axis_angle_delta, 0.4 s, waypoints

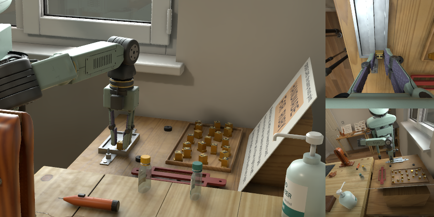R 541 -19 45, 0 1 -100, 97 -23 0, 24. Base. Camera 635 -1395 585, 1 95 -31, 100 0 4

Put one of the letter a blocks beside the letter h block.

position: 0.0 0.1 1.4; rotation: -0.95 0.08 0.31 0.1
base: 0.0 0.0 0.0
